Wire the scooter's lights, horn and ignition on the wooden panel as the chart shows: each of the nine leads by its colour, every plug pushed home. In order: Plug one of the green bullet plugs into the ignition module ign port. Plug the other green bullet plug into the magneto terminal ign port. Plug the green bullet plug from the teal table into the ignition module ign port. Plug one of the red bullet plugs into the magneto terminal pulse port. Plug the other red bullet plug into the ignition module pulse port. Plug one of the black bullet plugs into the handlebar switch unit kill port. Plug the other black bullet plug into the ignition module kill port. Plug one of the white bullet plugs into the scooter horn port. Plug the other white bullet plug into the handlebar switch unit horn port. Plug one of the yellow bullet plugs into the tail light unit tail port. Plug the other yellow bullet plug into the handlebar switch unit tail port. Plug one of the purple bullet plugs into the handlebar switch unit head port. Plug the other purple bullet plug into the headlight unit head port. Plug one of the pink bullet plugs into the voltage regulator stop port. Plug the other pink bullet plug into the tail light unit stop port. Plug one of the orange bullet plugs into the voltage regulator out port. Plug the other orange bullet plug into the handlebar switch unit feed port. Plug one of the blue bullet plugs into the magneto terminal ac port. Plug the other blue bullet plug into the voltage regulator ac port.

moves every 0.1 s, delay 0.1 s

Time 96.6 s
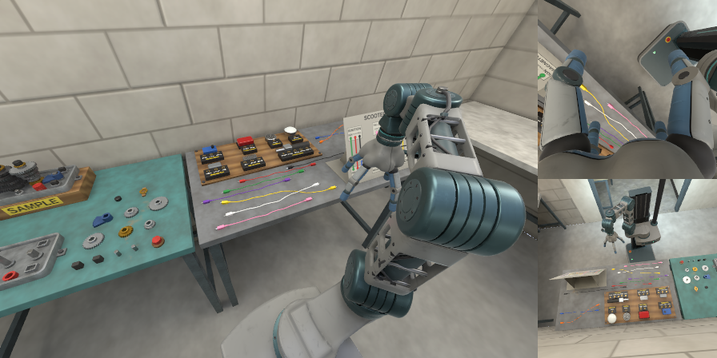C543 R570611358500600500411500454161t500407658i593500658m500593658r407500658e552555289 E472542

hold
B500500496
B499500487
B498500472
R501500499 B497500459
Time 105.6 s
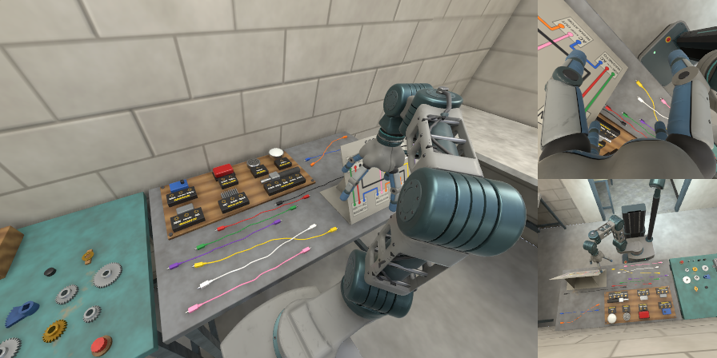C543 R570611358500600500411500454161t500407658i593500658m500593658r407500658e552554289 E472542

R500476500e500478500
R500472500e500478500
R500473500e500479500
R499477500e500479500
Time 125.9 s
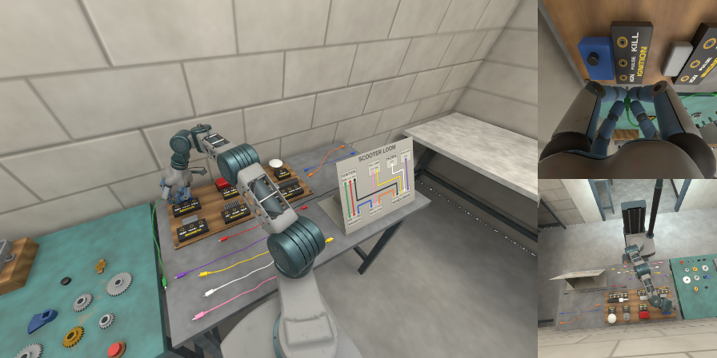C543 R396658388464592482476472407016t500485656i515500655m500519656r480500657e472592360 E472542

hold
hold
hold
hold
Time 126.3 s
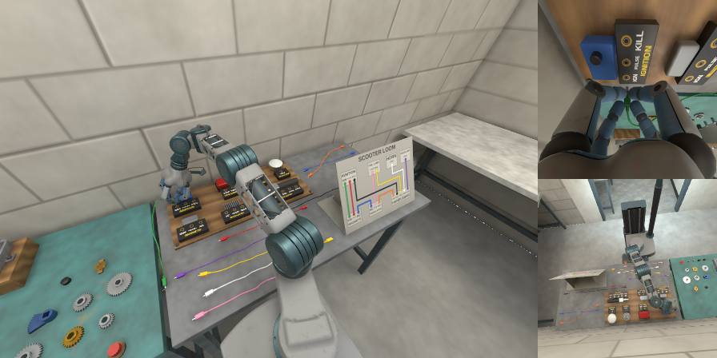C543 R395658388464591482475472407016t500485656i515500655m500519656r480500657e472592360 E472542

hold
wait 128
R511489494501500506500e526483491
R524478488503500512500e550468482
R541469494506502515500
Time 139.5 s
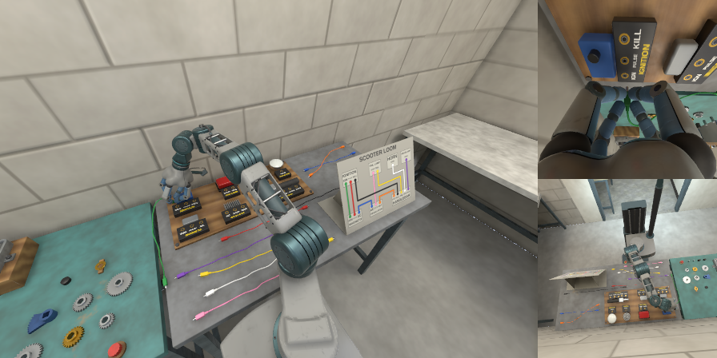C543 R400653386456589484478472407016t500485656i515500655m500519657r480500657e482585356 E472542

R549469505507505514500
R553476516506507507500
R557483523505508501500
R557487522505508496500
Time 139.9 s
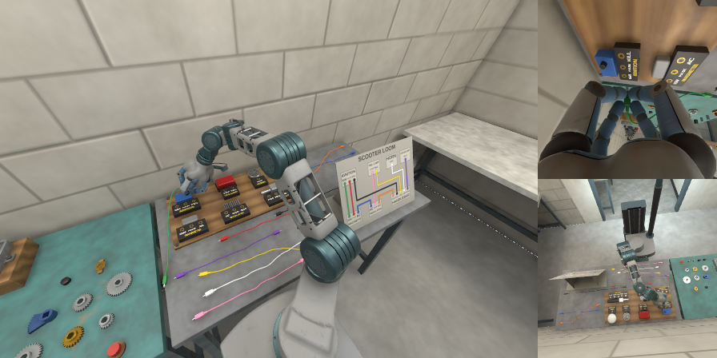C543 R421643392445584497472478406016t500485656i515500655m500519656r480500657e506574348 E472542

R559486518504508493500
R559482515504508490500
R554479515504507488500
R526477519505503486500
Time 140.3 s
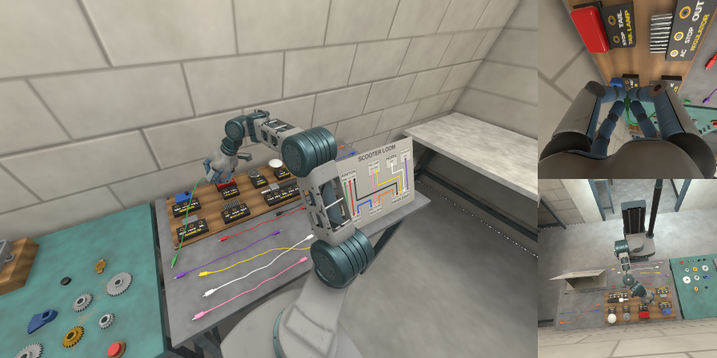C543 R445636399456590508460489409016t500485656i515500655m500519656r480500657e518567340 E472542

R493478523504500486500
R462496516501495489500
R448517506498492494500
R448532493496491498500e458525522
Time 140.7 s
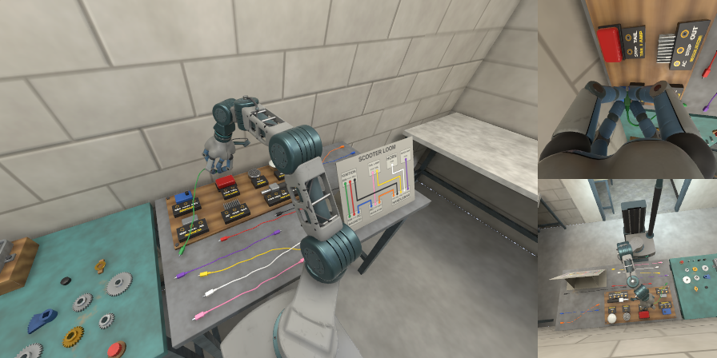C543 R436634405469595508464496407016t500485656i515500655m500519657r480500657e504572348 E472542

R453539483494492501500
R455538476492494503500
R452533474490495504500
R448528476490497504500
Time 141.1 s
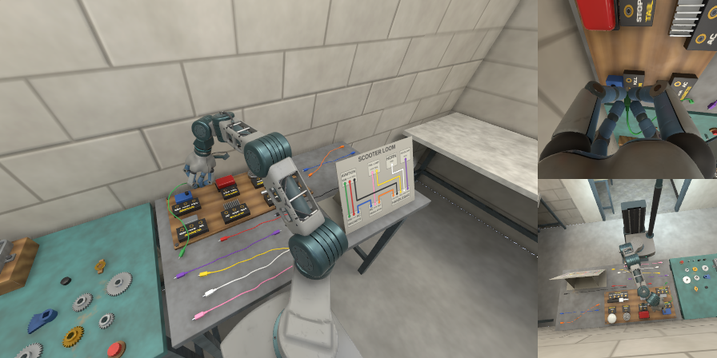C543 R415649396466594494473484405016t500485656i515500655m500519657r480500657e489581355 E472542

R449524479491498503500
R457517484492499502500
R466512488494500501500
R481507494497501501500
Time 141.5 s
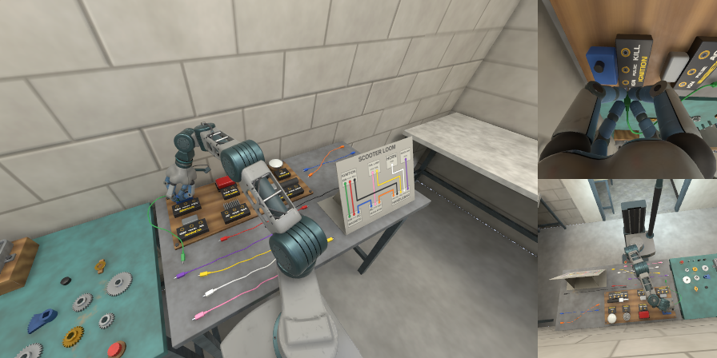C543 R397657389464592482475473407016t500485656i515500655m500519657r480500657e473589359 E472542

hold
hold
hold
hold
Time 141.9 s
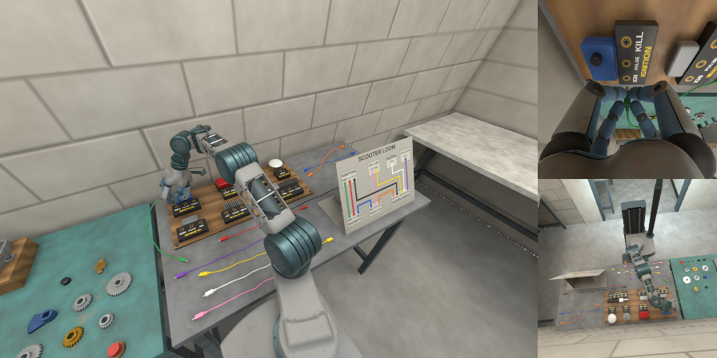C543 R395658388463591482475472407016t500485656i515500655m500519657r480500657e472589359 E472542

hold
hold
hold
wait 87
R500507501
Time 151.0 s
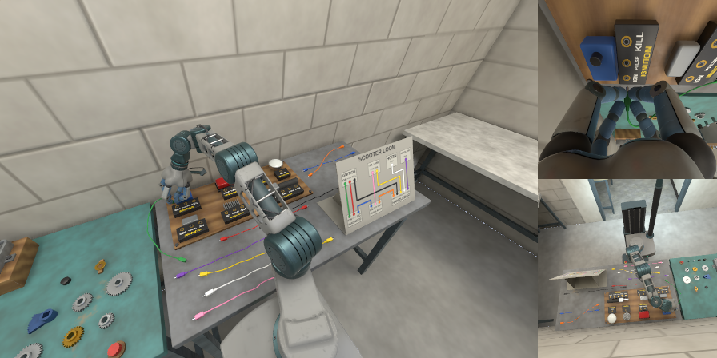C543 R395658388463591482475472407016t500485656i515500655m500519656r480500657e472589359 E472542

R500513502
R501513502
R501510501
R499506500
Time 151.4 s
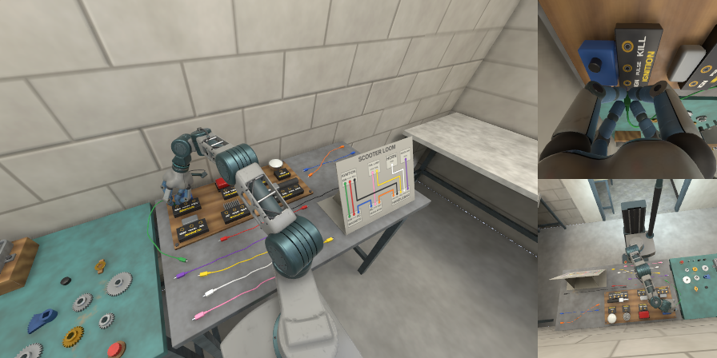C543 R396662389463591482475472407016t500485656i515500655m500519657r480500657e472591359 E472542

R497504499
R497502499
R500501500
R503500502
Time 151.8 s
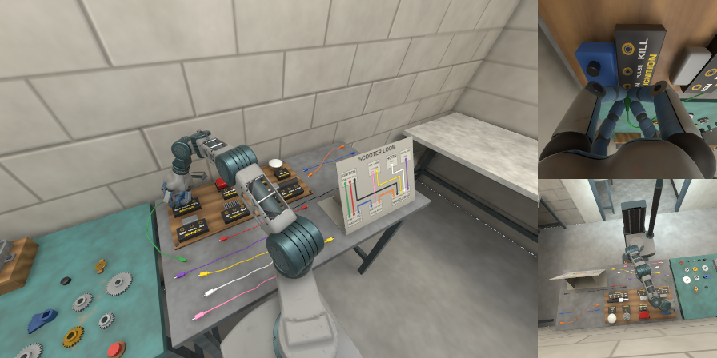C543 R395664388463591482475472407016t500485656i515500655m500519657r480500657e472592359 E472542

R506500503
R507500503
R507500503
R506500503
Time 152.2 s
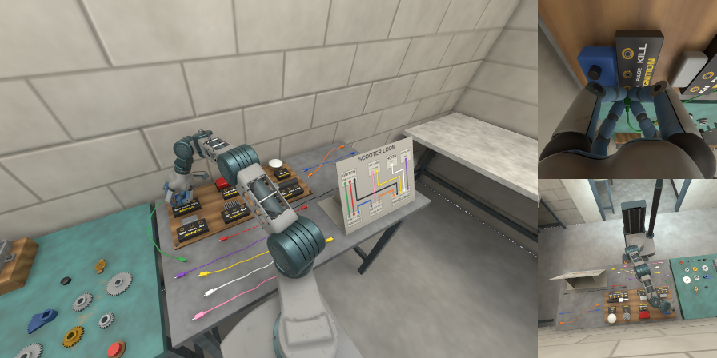C543 R397664390463591482475472407016t500485656i515500655m500520657r480500657e474591360 E472542

R506501503
hold
R501500501
hold
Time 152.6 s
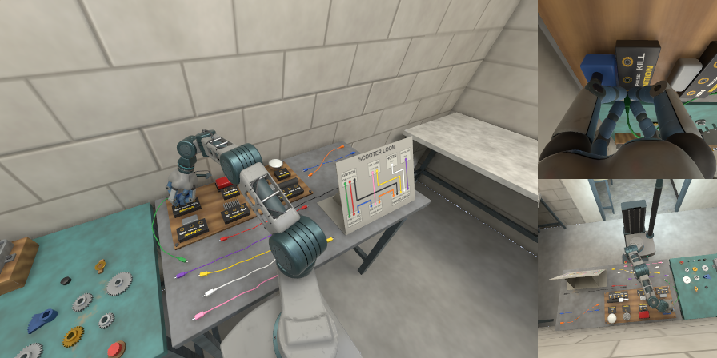C543 R399664390463591482475472407016t500485656i515500655m500519657r480500657e475591360 E472542

hold
hold
hold
hold
hold
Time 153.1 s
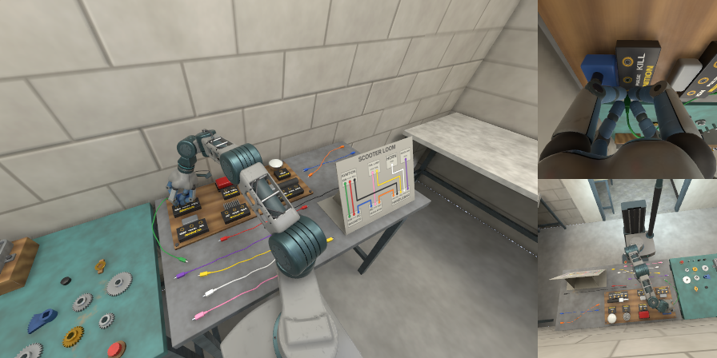C543 R399664391463591482475472407016t500485656i515500655m500519657r480500657e475591360 E472542

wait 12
Rt500502499i497500499m500494498r506500498
R500501500t500510495i486500492m500483491r517500491
Rt500517489i474500483m500471482r529500482
R500501500t500518488i473500480m500467477r533500477
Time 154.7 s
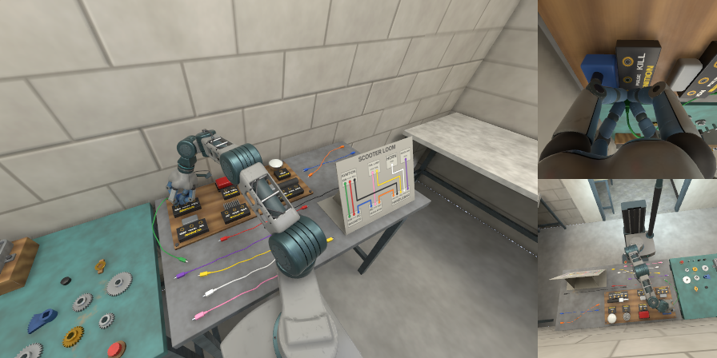C543 R399664391463591482475472407008t500490653i509500652m500517656r482500656e475591360 E472542

R500502500t500511493i482500488m500474484r526500484
R500504500t500504498i492500495m500483491r517500491
R500507500t500498501i501500500m500492496r508500496
R500510500t500493503i509500503m500499500r501500500
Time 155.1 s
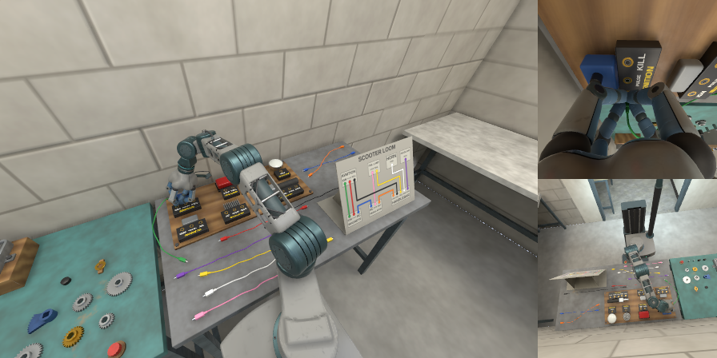C543 R399665391463591482475472407009t500489654i509500652m500518656r482500656e475592360 E472542

R500512500i508500503m500499500r501500500
R500514500
R499509500t500505497i490500494m500485492r515500492
Rt500513492i476500485m500472482r528500483
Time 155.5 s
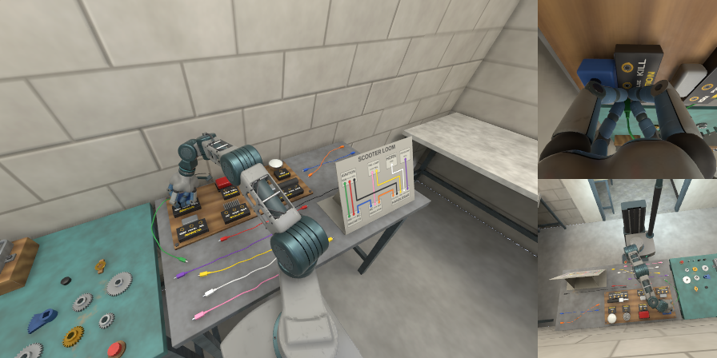C543 R399667391463591482475472407012t500488654i514500654m500519656r482500656e474593361 E472542

Rt500517489i471500480m500466477r533500477
R500505500t500514491i476500483m500468478
Rr531500479
hold
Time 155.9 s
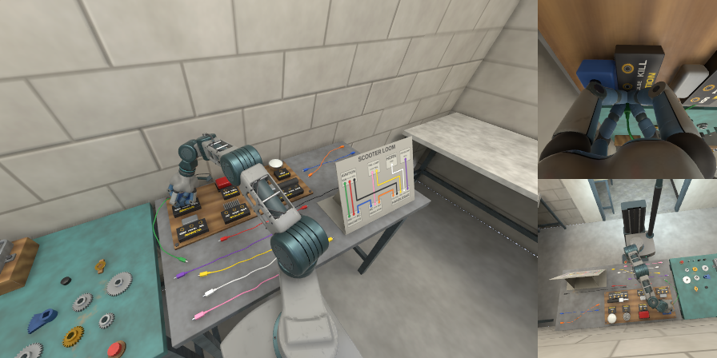C543 R399668391463591482476472407007t500491652i509500651m500517655r483500655e475593361 E472542

Rt500514492i477500484
R500501500500500500500
hold
Rt500513491i477500483
R500501501
R500500500500500500500t500512491i478500483
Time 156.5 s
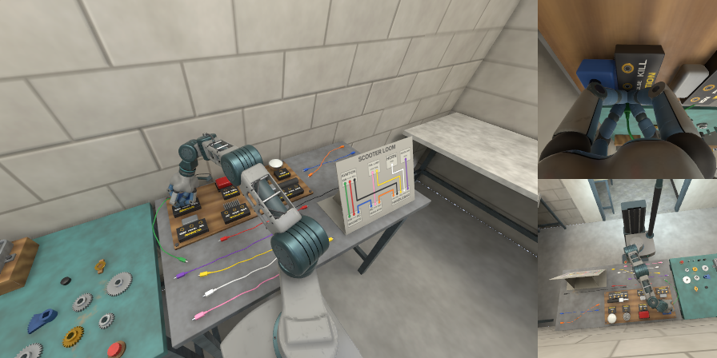C543 R399668391462591482476472407007t500492652i509500652m500517655r483500655e475593361 E472542

hold
Rt500511491i479500483
Rt500511492
Rt500510492i480500484
R500501500t500507494i484500487m500471481r528500482
R500503500500500499500t500496500i498500497m500485492r515500492
R500504500t500483505i516500505m500502500r498500500
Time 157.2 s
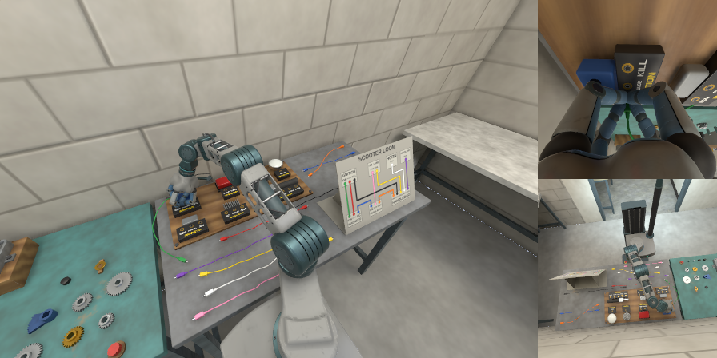C543 R399668390462591482476472407009t500490650i509500650m500517655r483500655e475593360 E472542

Rt500479507i522500507m500508502r491500502
Rt500481507m500509502r491500502
Rt500481507i514500505m500508502r492500502
R500506504499501499500m500501501r498500501
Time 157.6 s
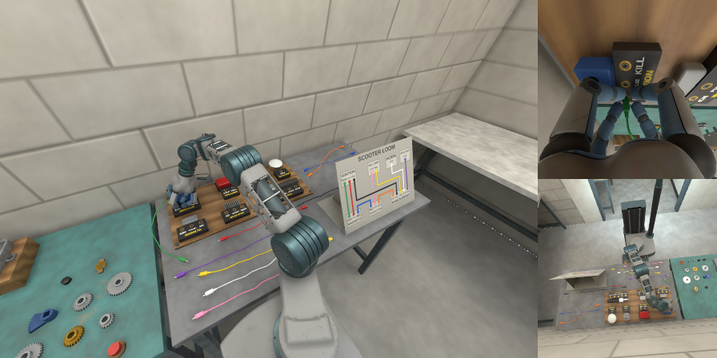C543 R398667390463591482476472407024t500482652i520500653m500526657r474500657e475592361 E472542

Rt500491504i504500502m500492498r507500498
R500506505t500496502i497500500m500486495r514500495
R500505505t500499501i494500498m500484493r516500493
R500501504m500489495
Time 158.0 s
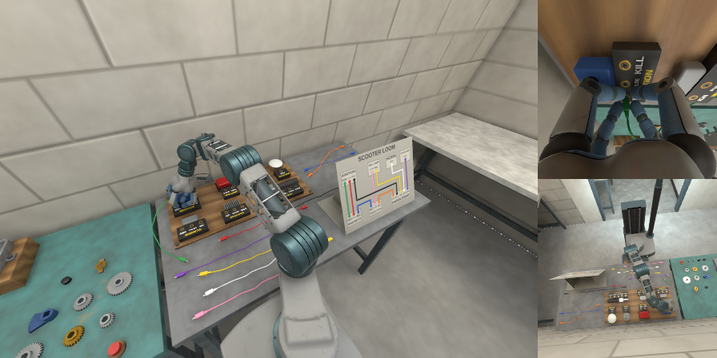C543 R399667390463591482475472407014t500485651i518500653m500518655r479500656e474592361 E472542

R499494502500500500500i497500499m500492496r510500495
R497488500t500489505i510500505m500510503r494500502
R496484499t500487506i511500506m500511504r493500503
R497486499t500501505i500500505m500506503r496500502
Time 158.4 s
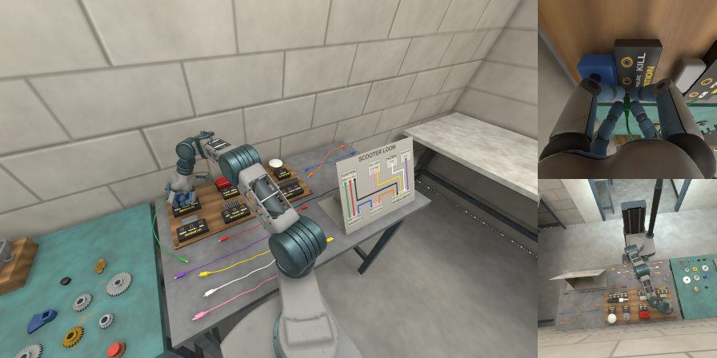C543 R398663390464591482475472407028t500476656i522500655m500523657r476500657e474591360 E472542

R497494499t500499500i500500501m500496499r503500499
Rt500506498i492500497m500487496r511500496
Rt500506500i495500500m500494500r505500500
Rt500503501i497500501m500497501r502500501
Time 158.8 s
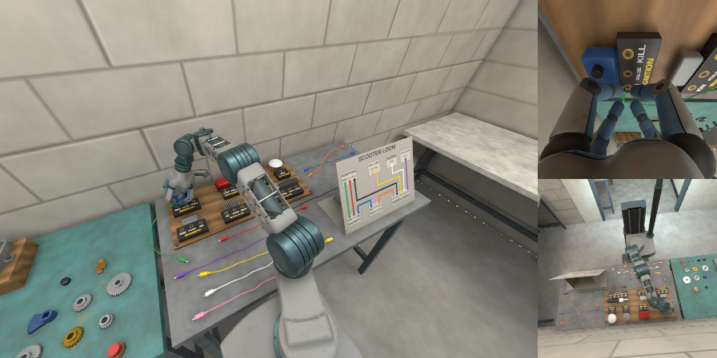C543 R397662390463591482475472407018t500480657i517500656m500517656r482500655e473591360 E472542

Rt500503501i499500502m500499502r501500502
Rt500503500i499500501r503500501
Rt500503499i497500499m500497499r502500499
Rt500507497i490500496m500491496r508500496
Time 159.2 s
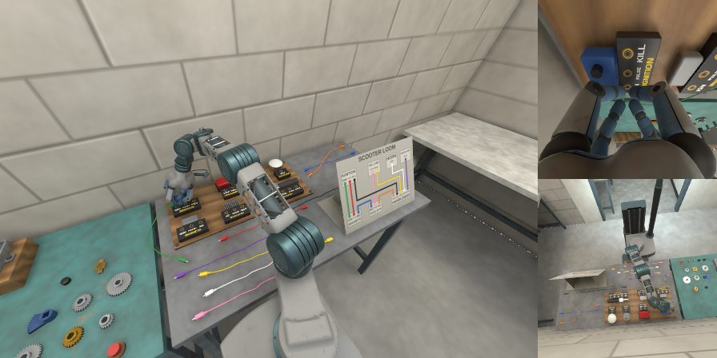C543 R397662390463591482475472407013t500484657i516500657m500516657r483500657e473591360 E472542

Rt500501500i499500500m500499500r501500500
Rt500499501i502500501
Rr498500502
R500501500m500502501
hold
